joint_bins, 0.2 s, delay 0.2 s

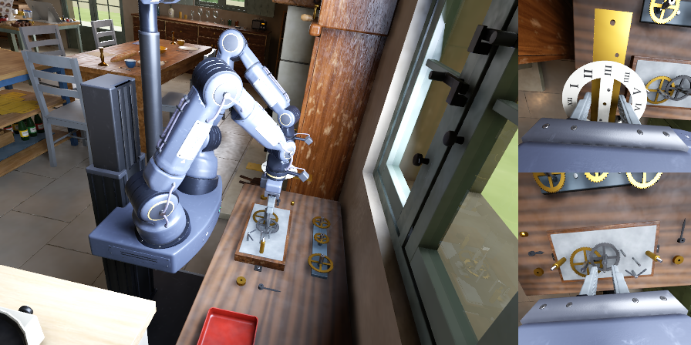R joints -46 38 -8 107 -14 49 49, 360 28 129, 0 0 -100, 1 -100 0, 25. L joints -11 11 -12 120 -23 51 14, 359 249 151, 0 0 -100, 0 -100 0, 48. Torso joints 465. Base. Camera 404 -833 750, -10 86 -50, 98 18 12

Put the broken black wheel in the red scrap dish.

130 136 127 130 127 117 129 58 128 128 128 128 128 128 128 88 128 128 128 128
